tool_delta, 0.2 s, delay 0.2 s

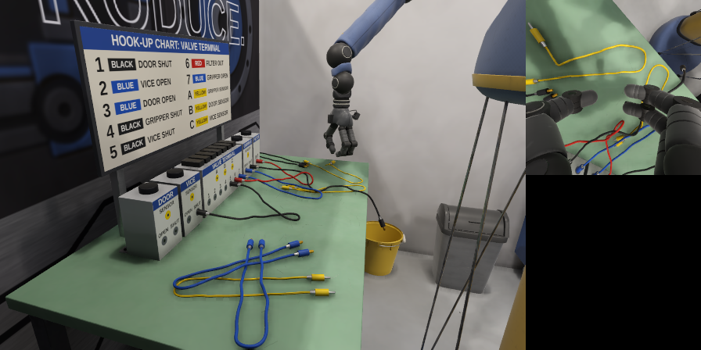R 286 338 1189, 0 100 -2, 35 -2 -94, 39, tips 0 -36 161, 15 25 160, -15 26 160. Base. Camera 1287, 0 33 94, 100 0 0

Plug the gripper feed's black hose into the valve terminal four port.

R498534501501501444489t500509498i500499500m500498500 B500500500
